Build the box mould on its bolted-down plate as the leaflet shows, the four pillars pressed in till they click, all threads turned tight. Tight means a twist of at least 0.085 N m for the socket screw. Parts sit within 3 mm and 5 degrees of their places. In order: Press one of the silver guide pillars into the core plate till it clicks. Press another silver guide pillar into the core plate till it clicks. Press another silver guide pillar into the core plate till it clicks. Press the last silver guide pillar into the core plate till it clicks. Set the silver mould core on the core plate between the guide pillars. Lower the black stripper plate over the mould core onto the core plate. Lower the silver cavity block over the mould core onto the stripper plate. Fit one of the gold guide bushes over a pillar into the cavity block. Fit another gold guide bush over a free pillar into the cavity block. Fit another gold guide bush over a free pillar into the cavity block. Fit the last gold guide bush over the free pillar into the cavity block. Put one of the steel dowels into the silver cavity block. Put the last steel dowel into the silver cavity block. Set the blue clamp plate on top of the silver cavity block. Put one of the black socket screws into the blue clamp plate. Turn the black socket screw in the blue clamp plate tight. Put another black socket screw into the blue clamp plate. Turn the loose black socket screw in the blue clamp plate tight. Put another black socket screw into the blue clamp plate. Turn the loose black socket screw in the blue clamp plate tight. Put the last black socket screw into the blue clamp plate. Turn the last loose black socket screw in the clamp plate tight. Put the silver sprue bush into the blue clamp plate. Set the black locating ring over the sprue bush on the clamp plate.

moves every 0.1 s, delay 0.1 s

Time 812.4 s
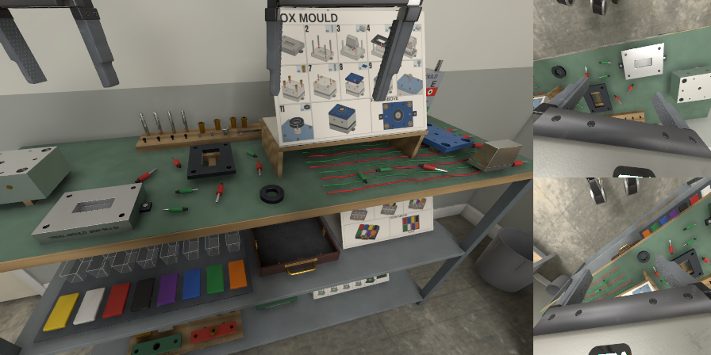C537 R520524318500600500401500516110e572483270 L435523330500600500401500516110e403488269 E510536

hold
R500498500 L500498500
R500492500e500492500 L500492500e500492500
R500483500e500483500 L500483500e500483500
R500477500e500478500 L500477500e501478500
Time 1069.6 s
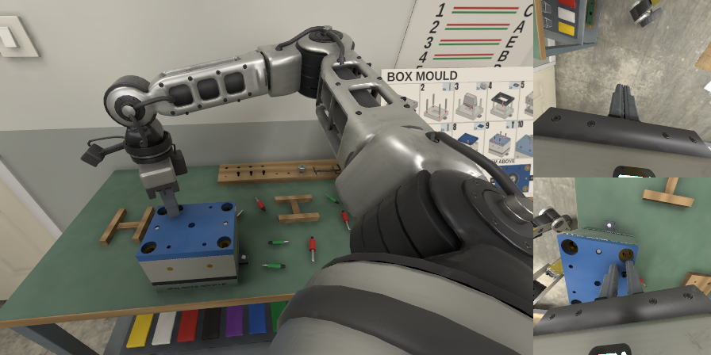C537 R456584328501600500452500588015e525520347 L407564218500600500519500402000e407529149 E446536

R517501514500497499500
R501500512500497499500e499497499
R485500503500497499500
R478500491500497500500
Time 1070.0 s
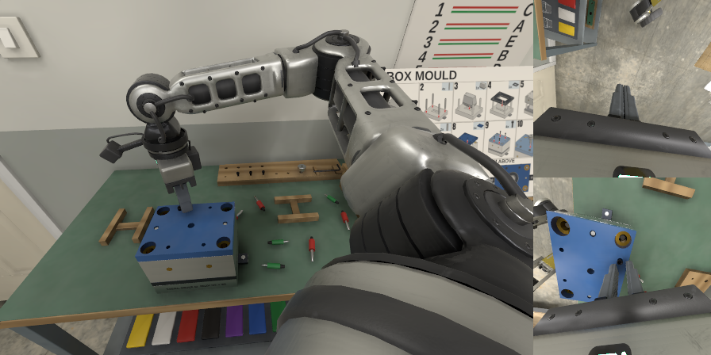C537 R460584332500600500448500585015e530521348 L407563218500600500519500402000e406529149 E446536

R485500487501497501500
R499500487500497501500
R515500498500497501500
R521500509500497501500
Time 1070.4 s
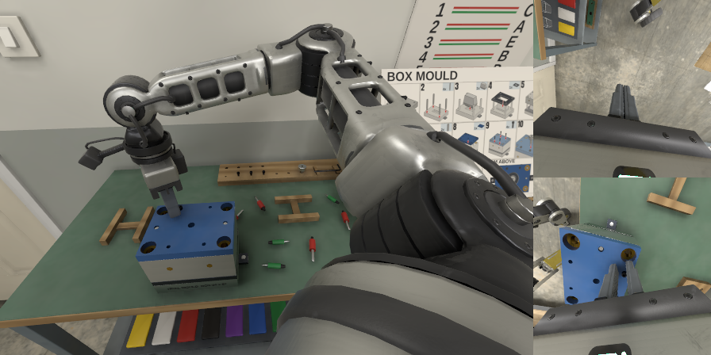C537 R456584328501600500444500583015e525520347 L407564218500600500519500402000e407529149 E446536

R515501510
R501501504
R494501500
R494500499
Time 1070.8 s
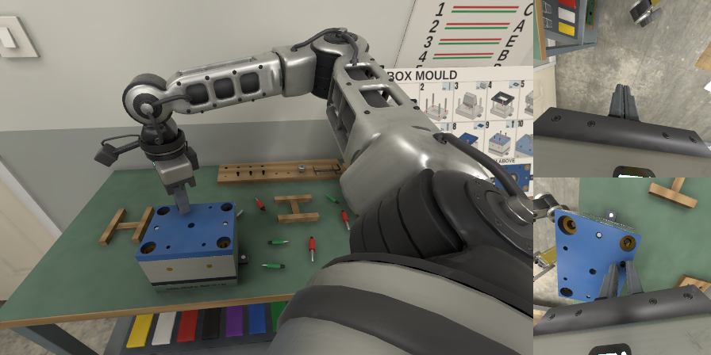C537 R459584330499600500442500581015e529521348 L407563218500600500519500402000e406529149 E446536

R498500499
hold
hold
hold
R500500500500500500485
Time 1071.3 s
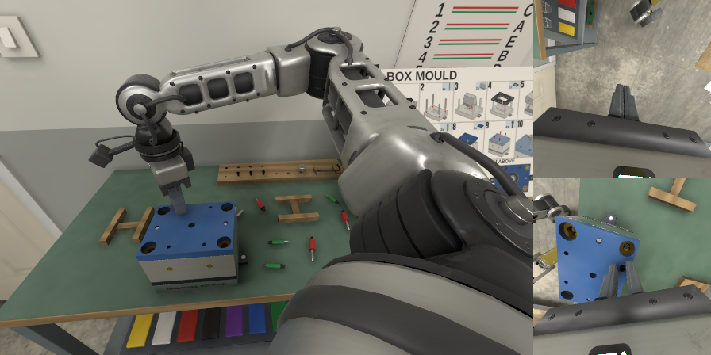C537 R458584330500600500442500581015e528521348 L407563218500600500519500402000e406529149 E446536

hold
hold
hold
R500500500500510500500
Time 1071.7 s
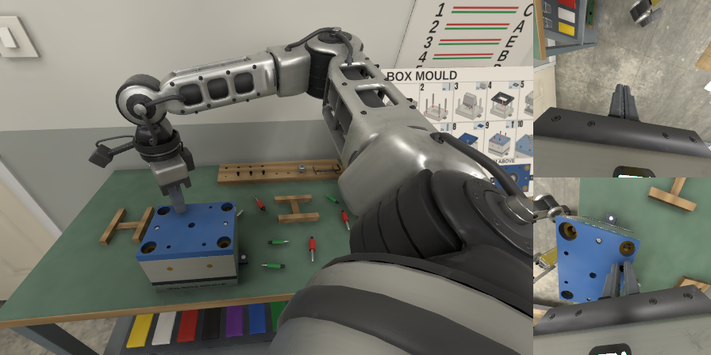C537 R458584330500600500442500581008e528521348 L407563218500600500519500402000e406529149 E446536

R500499500500529500500
R500499500500543500500e499494498
R500499500500547500500
R500498500500548500500
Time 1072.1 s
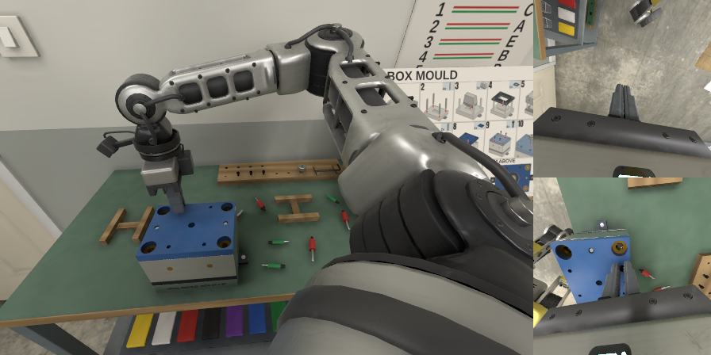C537 R458584330500600500483500598008e528519348 L407563218500600500519500402000e406529149 E446536

R500498499500548500500
R499498499500548500500
R499498499500547500500e498493498
R500498499500547500500
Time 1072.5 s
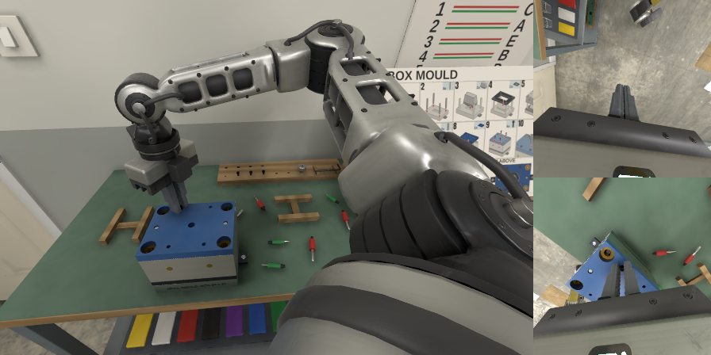C537 R458584330500600500550500586009e528518347 L407563218500600500519500402000e406529148 E446536

R500498498500548500500
R499499498500548500500
R499499498499548500500e499494498
R499499498499537501500
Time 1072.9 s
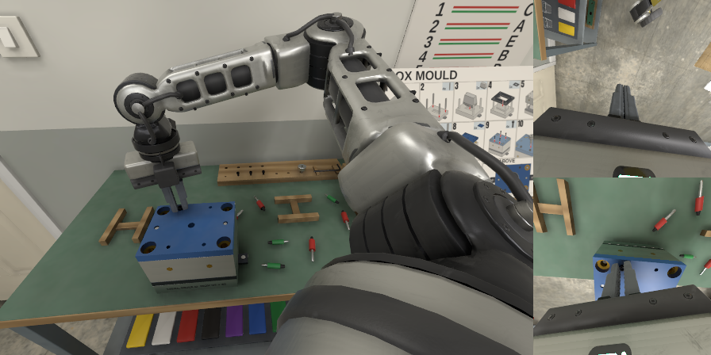C537 R458584330501600500594499534009e527516347 L407563218500600500519500402000e406529149 E446536

R498499499500519501500
hold
hold
R498499499500499500516
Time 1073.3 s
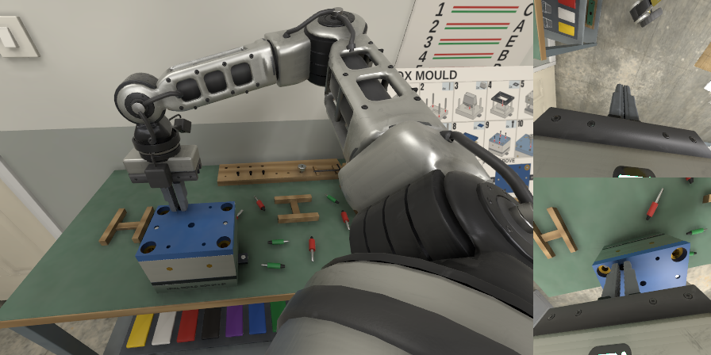C537 R458584330500600500600500509008e527515346 L407563218500600500519500402000e406529149 E446536

hold
hold
hold
R501499501
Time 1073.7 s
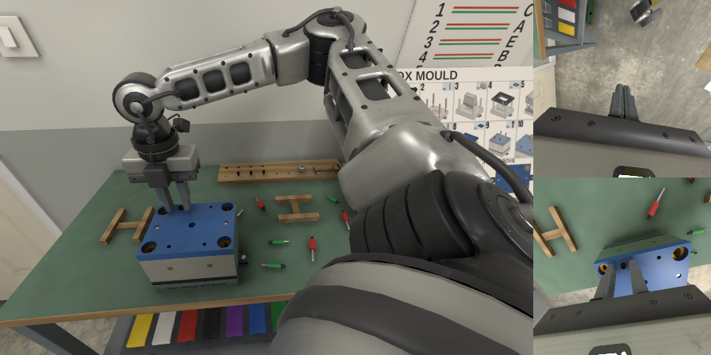C537 R458583330500600500600500510024e527515346 L407563218500600500519500402000e406529149 E446536

R500495500
R500490502500501500500
R503491515500505500500
R505497530500510500500
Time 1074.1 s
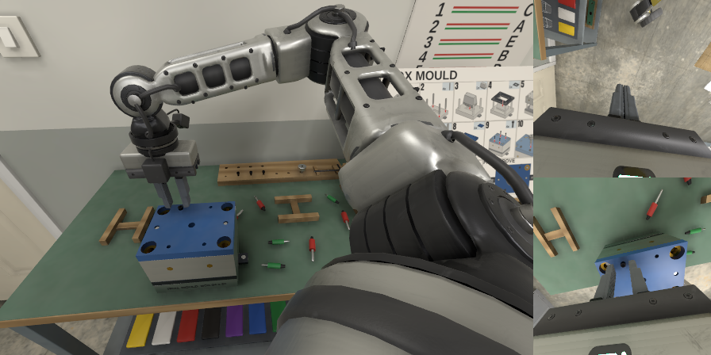C537 R458581330500600500600500509024e527514346 L407563218500600500519500402000e406529149 E446536

R508504543500514500500
R509509551500515500500
R509511555500515500500e507509503
R509512555500515500500e503507502
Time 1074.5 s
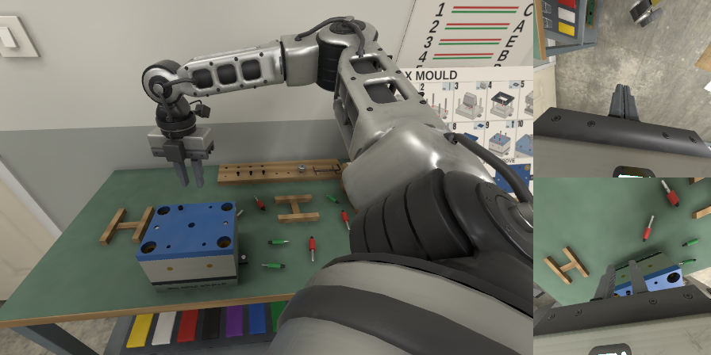C537 R461582350500600500599500488024e532517347 L407563218500600500519500402000e406529149 E446536

R509511555501515500500e499507502
R511512554501516500500e496508502
R514514552500516500500
R518517550500516500500
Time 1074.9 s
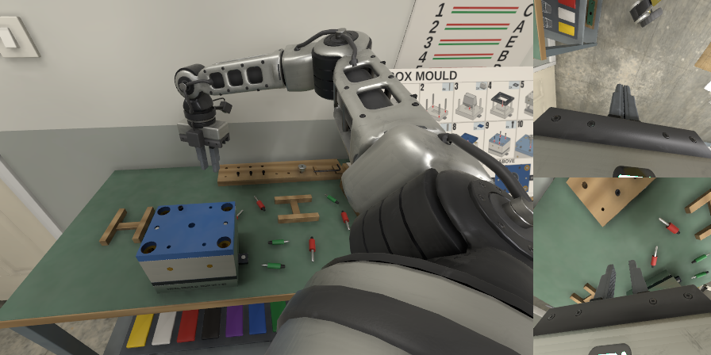C537 R465588373500600499594500465024e532521348 L407563218500600500519500402000e406529149 E446536

R523520547501515500500
R526523541501515500500e502518503
R523525531501513500500e502519503
R516524521501511500500
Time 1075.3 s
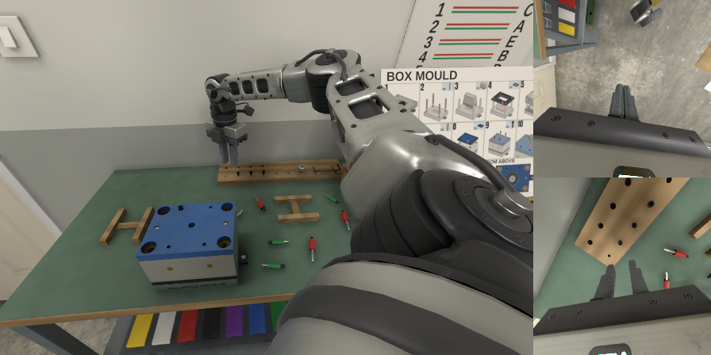C537 R475597392500600499584499445024e531527350 L407563218500600500519500402000e406529149 E446536

R507514511501506500500
R502504503
hold
hold
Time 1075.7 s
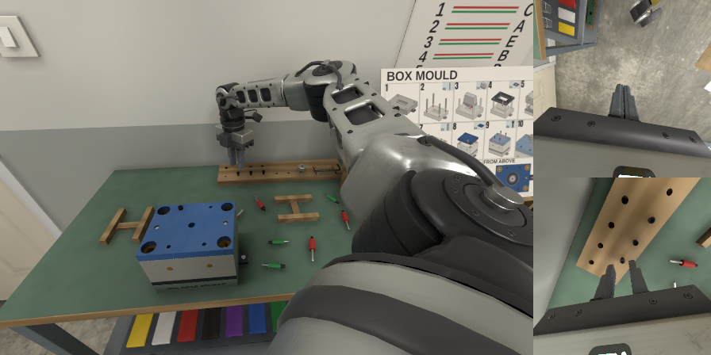C537 R478602396500600500579500439024e531531350 L407563218500600500519500402000e406529149 E446536

hold
R500507500
R500513500
R500515500
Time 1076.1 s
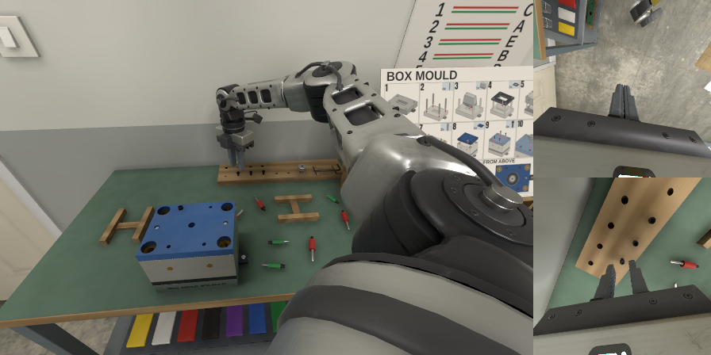C537 R478604396500600500580500439024e531531350 L407563218500600500519500402000e406529149 E446536

R500513499
R500509500
R500504500
R500501500
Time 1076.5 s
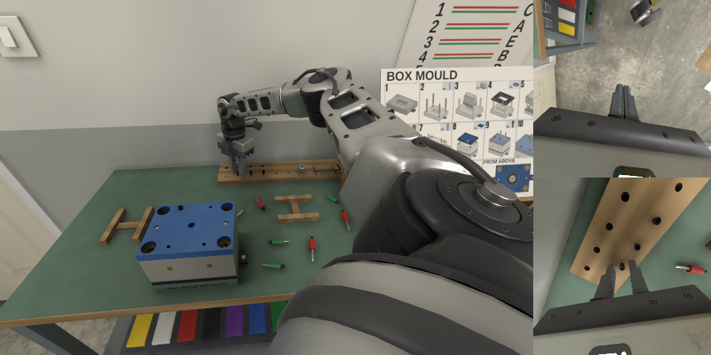C537 R478608396500600500580500439024e530534350 L407563218500600500519500402000e406529149 E446536

R500500500500500500476
R500500500
hold
hold
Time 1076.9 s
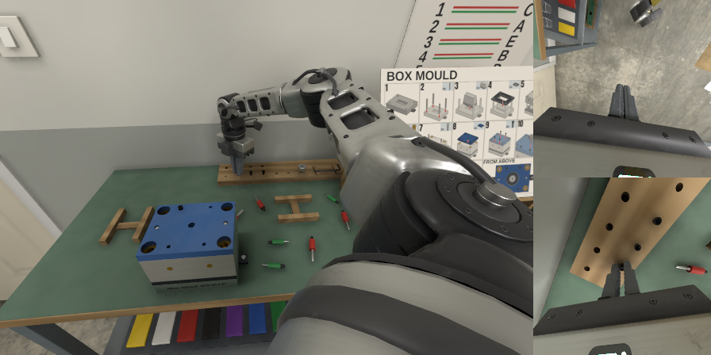C537 R478608396500600500580500439008e530534350 L407563218500600500519500402000e406529149 E446536

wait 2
R500492500
R500485500
R500487500
R500493498
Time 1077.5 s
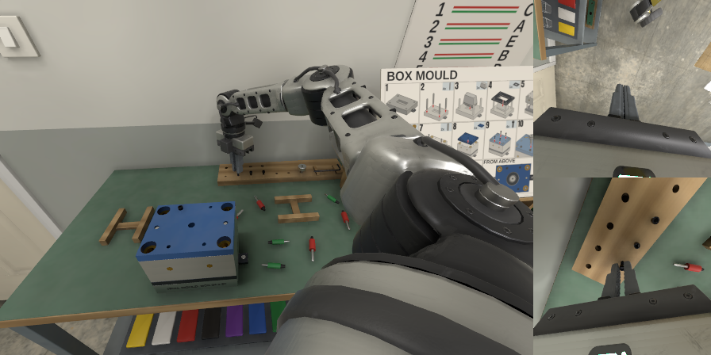C537 R478605396500600500580500439008e531533350 L407563218500600500519500402000e406529149 E446536

R499490488500494500500
R498482476500487500500
R497478463500482500500
R496478454499479500500
